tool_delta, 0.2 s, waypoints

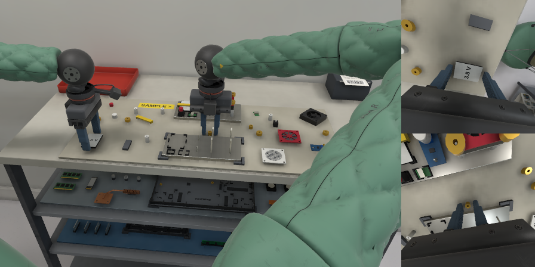R 30 544 790, 0 100 0, 100 0 -9, 24. L -298 539 743, 0 100 0, -10 0 -99, 70. Camera 569, 0 58 82, 100 -1 0

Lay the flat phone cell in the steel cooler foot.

R500500499500500500476 L500500500
